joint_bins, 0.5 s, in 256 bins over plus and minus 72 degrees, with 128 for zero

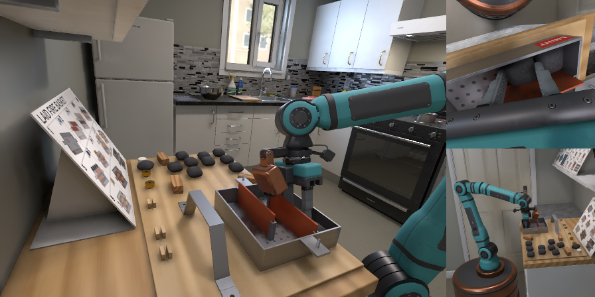R joints 11 -20 125 15 82 -27, 418 -12 43, -6 28 -96, -21 94 28, 47. Camera 716 420 355, -22 -92 -32, -98 20 7

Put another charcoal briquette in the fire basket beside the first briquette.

129 128 127 128 130 128 117
